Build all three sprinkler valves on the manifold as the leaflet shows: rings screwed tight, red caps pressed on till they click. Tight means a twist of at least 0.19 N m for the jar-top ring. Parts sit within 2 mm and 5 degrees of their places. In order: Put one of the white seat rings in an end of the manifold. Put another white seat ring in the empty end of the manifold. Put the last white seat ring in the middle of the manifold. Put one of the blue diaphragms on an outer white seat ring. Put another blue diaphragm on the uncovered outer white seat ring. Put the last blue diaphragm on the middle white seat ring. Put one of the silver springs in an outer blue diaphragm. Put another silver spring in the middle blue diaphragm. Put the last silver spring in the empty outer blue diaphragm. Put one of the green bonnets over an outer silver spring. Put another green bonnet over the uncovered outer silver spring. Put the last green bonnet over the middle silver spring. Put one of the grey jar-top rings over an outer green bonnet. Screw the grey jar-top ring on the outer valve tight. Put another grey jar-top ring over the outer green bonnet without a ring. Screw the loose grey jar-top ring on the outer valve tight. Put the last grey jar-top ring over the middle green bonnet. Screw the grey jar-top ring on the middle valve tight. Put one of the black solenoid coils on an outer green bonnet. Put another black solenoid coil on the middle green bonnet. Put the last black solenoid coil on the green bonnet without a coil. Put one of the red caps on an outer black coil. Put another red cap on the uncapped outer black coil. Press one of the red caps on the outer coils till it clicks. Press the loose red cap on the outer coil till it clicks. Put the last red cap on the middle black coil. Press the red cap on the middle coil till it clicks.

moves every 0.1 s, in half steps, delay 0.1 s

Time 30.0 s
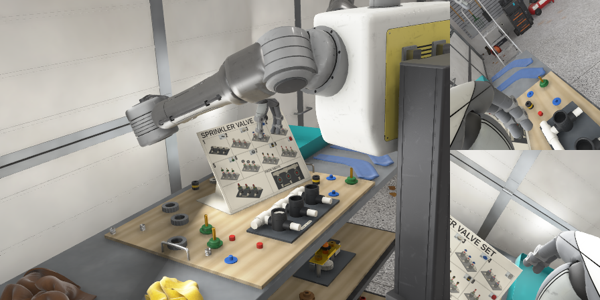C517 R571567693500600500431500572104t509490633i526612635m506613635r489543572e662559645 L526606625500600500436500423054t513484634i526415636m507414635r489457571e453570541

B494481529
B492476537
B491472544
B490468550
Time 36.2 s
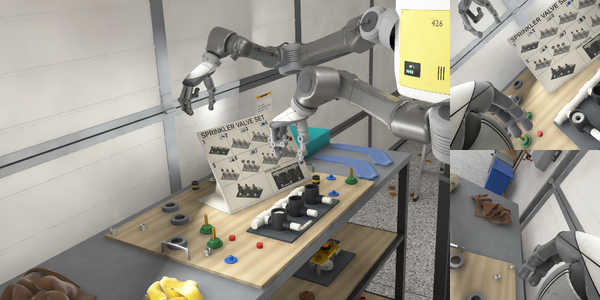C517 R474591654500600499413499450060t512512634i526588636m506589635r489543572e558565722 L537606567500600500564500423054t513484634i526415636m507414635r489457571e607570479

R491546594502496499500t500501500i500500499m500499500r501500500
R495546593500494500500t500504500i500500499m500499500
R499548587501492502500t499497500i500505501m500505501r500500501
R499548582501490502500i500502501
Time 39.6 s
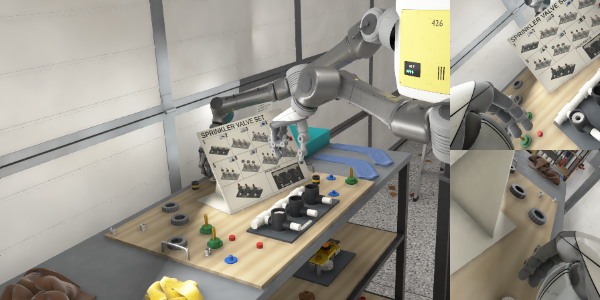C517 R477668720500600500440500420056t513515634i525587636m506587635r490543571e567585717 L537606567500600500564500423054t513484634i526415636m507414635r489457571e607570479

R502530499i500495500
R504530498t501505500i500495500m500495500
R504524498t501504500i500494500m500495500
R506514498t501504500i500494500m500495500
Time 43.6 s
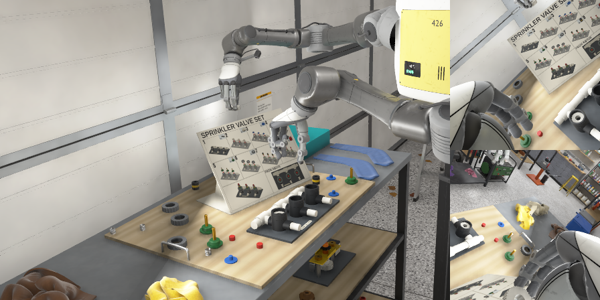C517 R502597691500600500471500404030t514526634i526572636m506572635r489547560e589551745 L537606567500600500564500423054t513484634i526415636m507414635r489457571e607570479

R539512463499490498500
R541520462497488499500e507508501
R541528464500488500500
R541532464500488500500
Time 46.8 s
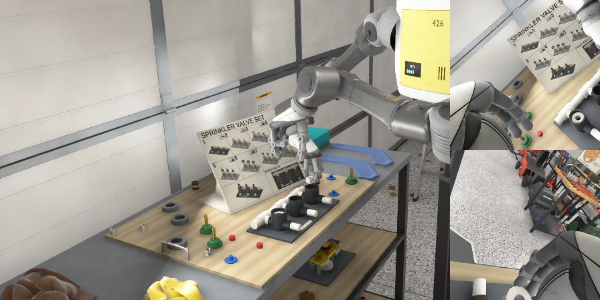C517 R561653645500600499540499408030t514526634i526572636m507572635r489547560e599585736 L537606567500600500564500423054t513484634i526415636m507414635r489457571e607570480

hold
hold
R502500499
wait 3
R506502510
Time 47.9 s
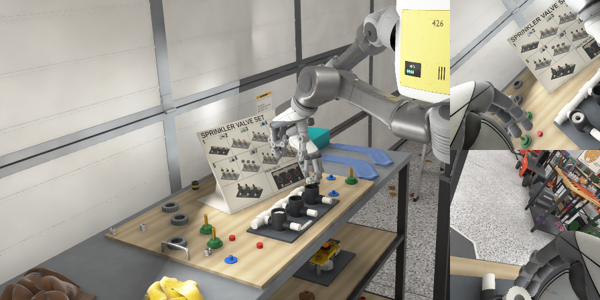C517 R562655649500600499540499408030t514526634i526572636m507572635r489547560e601583737 L537606567500600500564500423054t513484634i526415636m507414635r489457571e607570480

R506518510
R503516503
R503512501
R502510499501500502500
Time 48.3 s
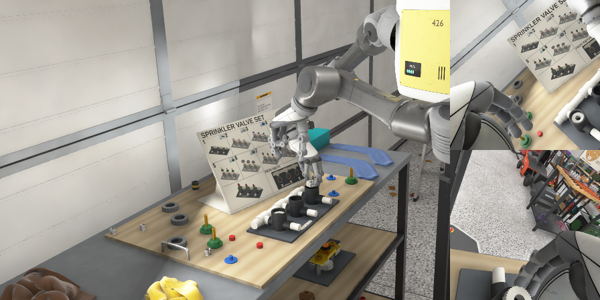C517 R562659652501600500540500408030t514526634i526572636m507572635r489547560e603584737 L537606567500600500564500423054t513484634i526415636m507414635r489457571e607570480

R502508499
R502506499
hold
Rt502512498m500498501
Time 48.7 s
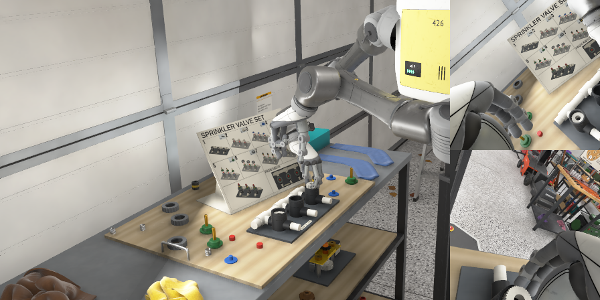C517 R562661652500600500540500408030t514526634i526572636m507572634r489547560e603585737 L537606567500600500564500423054t513484634i526415636m507414635r489457571e607570480

hold
Rt502509498i499493498m500499500
R503500501t501503500i500498500
R503498501t500499500i500501500m500500499
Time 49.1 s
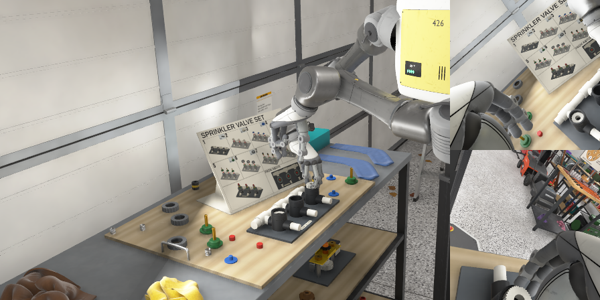C517 R562660652500600500540500408030t514525634i526572636m507572635r489547560e603585737 L537606567500600500564500423054t513484634i526415636m507414635r489457571e607570480

Rm500501500
R502498499i500501500m500501500
Rt500499500i500501500m500502500
R502496499t500497500i500503500m500504500
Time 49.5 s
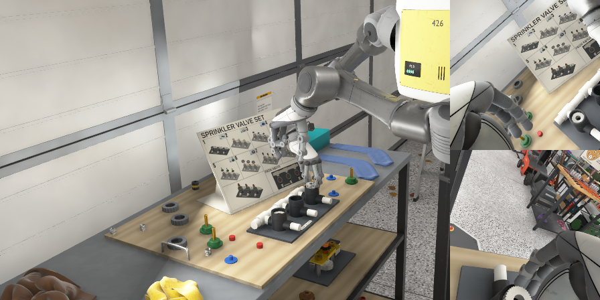C517 R562660652500600500540500408033t514524634i526574636m507573635r489547560e603585737 L537606567500600500564500423054t513484634i526415636m507414635r489457571e607570480

R502490499t499494499i499509499m500507500r500499503
R504480498t499492500i499511500m500510501r500497506
R504468498t499494500i500509500m500509501r500497507
R504462498t500497500i500504500r500498507
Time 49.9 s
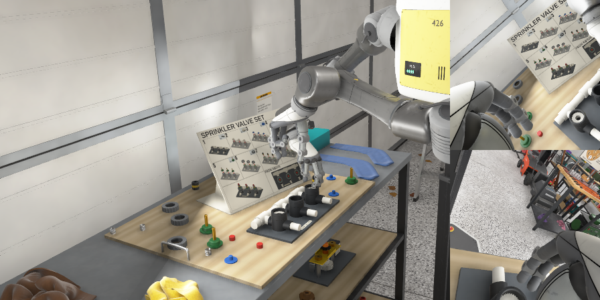C517 R562658652500600500540500408050t513517634i525584636m507582635r489545565e603584737 L537606567500600500564500423054t513484634i526415636m507414635r489457571e607570480

R502466499
R502476499r500500503
R502486499
Rr500500501
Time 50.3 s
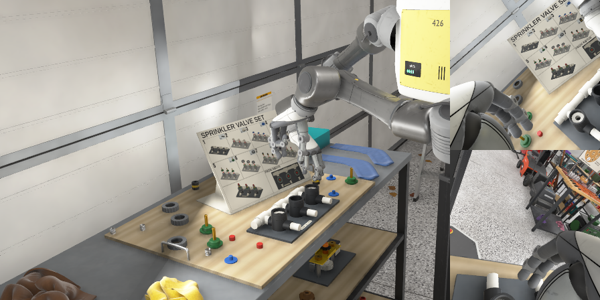C517 R562652652500600500540500408054t513515634i526586635m507586635r489543570e602580739 L537606567500600500564500423054t513484634i526415636m507414635r489457571e607570480

hold
hold
R493494509500502500500t501504500i500496500m500496500
R482490520500506500500t500503500i500499500m500498500
R469486534500510500500t500507499i500497499m500497499r500500498
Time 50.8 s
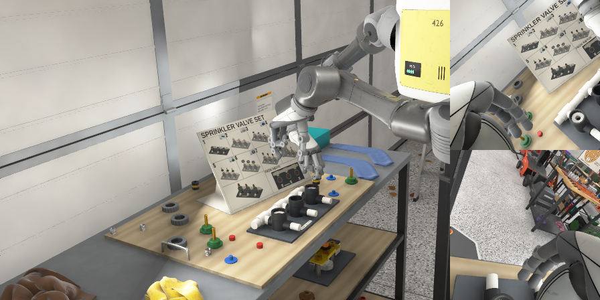C517 R561651652500600500539500408053t513516634i526585636m507585635r489543571e602579740 L537606567500600500564500423054t513484634i526415636m507414635r489457571e607570480

R461480546500514500500t500502500i500498500m500498500r500500501e503472514
R457474554500516500500t500501500r500500501
R460470555500516500500t500504500i500497500m500497500r500500499
R463464556500518500500t500500501i500499500m500499500r500501500
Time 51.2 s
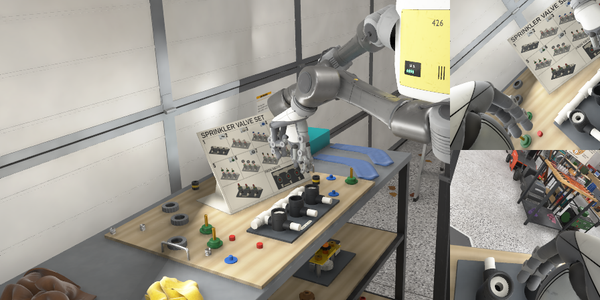C517 R553648662500600500530500405045t514520634i526582635m507582635r489543571e603573743 L536606567500600500564500423054t513484634i526415636m507414635r489457571e607570480

R463460558501518502500t500499500r500500501
R467452561501520502500m500501500r500500501
R470446564500522500500
R473440565502524499500
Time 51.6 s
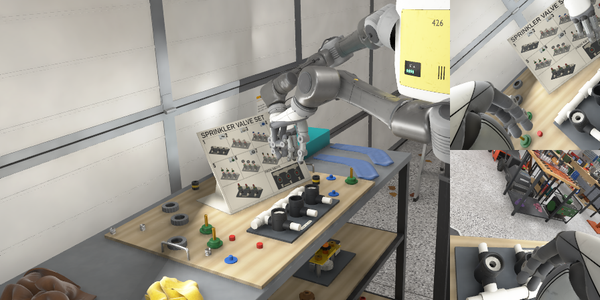C517 R545639674500600500518500402044t514520634i526581635m507581635r489544572e605563747 L537606567500600500564500423054t513484634i526415636m507414635r489457571e607570479

R475436566502526499500
R480430568502528499500
R486426571500530500500
R489424574500530500500
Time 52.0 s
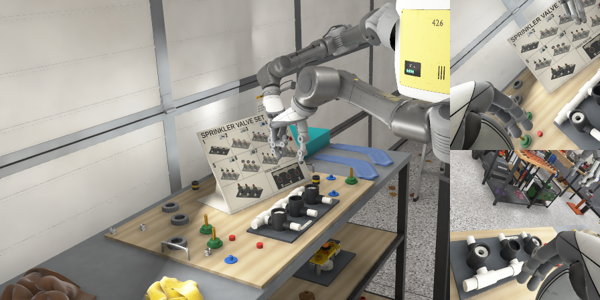C517 R540628686500600500502500400045t514520634i526581635m507581635r489544571e612553751 L537606567500600500564500423054t513484634i526415636m507414635r489457571e607570479

R490426575502530499500
R491434573502528499500
R492442570502526499500
R494454565502524499500
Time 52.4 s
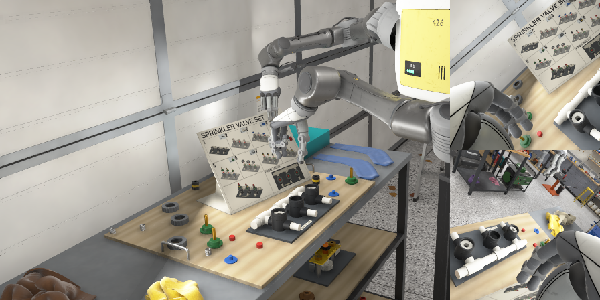C517 R537611704499600500478499403045t514520634i526581635m507581635r489544571e622548752 L537606567500600500564500423054t513484634i526415636m507414635r489457571e607570479

R494464561502522499500e519510499
R493474557500518500500e516530496
R492482555500516500500e505524496
R491490553502516499500
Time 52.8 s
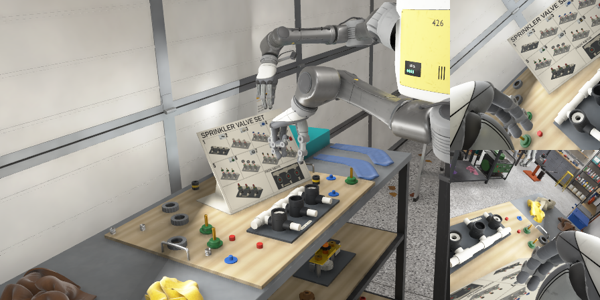C517 R535603717499600500463499407045t514520634i526581635m507581635r489544571e628550752 L537606567500600500564500423054t513484634i526415636m507414635r489457571e607570479

R489496552502516499500
R486504551502516499500
R484510552500516500500
R481518553500516500500
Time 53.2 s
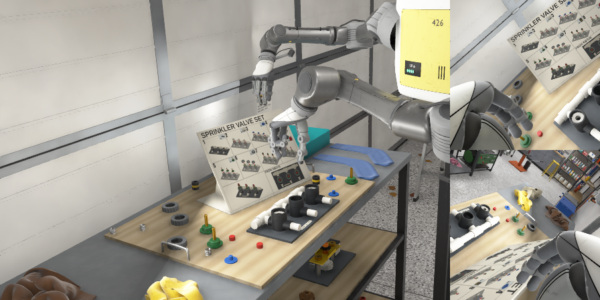C517 R532603727500600500454500411045t514520634i526581635m507581635r489544571e628552752 L537606567500600500564500423054t513484634i526415636m507414635r489457571e607570479

R477526555503516501500
R476534553503518501500
R473538550501520502500e478508498
R471546551501520502500
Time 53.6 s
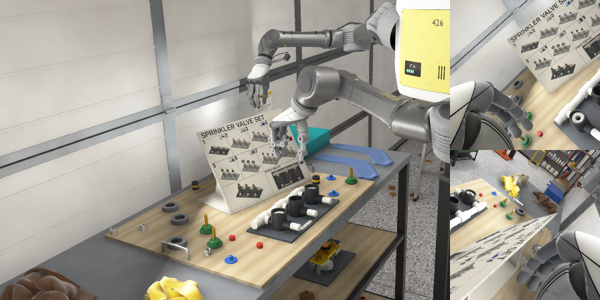C517 R527607738500600500443500418045t514520634i526581635m507581635r489544571e625554751 L537606567500600500564500423054t513484634i526415636m507414635r489457571e607570479

R469552551503520501500
R468556550503520501500
R468556543503520501500
R474556537503518501500
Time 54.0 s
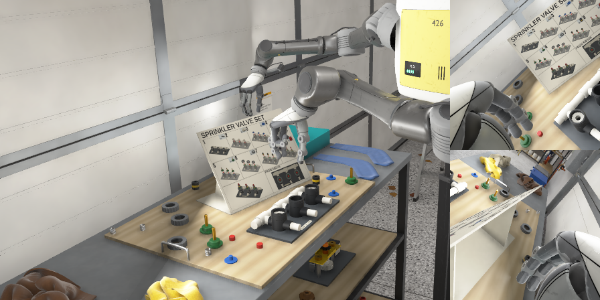C517 R520620750500600499431500428045t514520634i526581635m507581635r489544571e619558750 L537606567500600500564500423054t513484634i526415636m507414635r489457571e607570479

R477550529503516501500
R485540517501510502500
R492526507501506502500
R499514503503504501500
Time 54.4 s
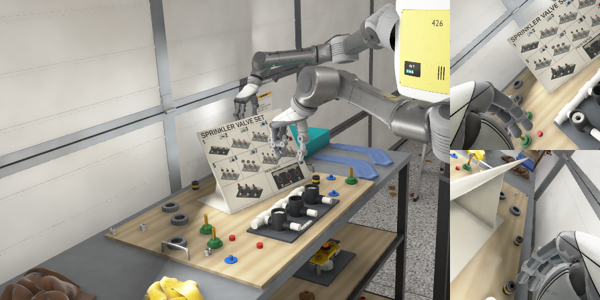C517 R514630757501600499423500436045t514520634i526581635m507581635r489544571e613564748 L537606567500600500564500423054t513484634i526415636m507414635r489457571e607570479

hold
hold
hold
hold
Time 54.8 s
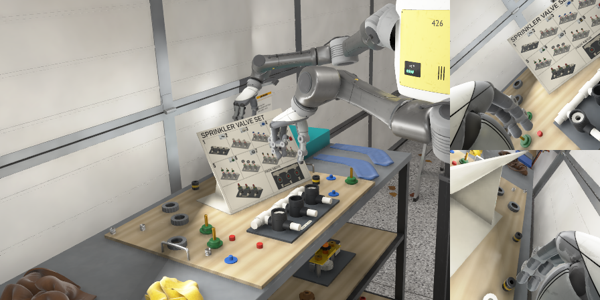C517 R514633757500600500422500437045t514520634i526581635m507581635r489544571e612565748 L537606567500600500564500423054t513484634i526415636m507414635r489457571e607570479

R498506496t500498500i500502500m500502500 L495506498500498500500t500498500i499502500m500502500
R494518491500498500500t499495500i500506500m500506500 L484518498500494500500t501495500i499506500m500505500
R488536486500494500500 L471536499500488500500t501492500i500509500m500508500
R482552482501492502500 L458552498500484500500t502490500i500506500m500510500
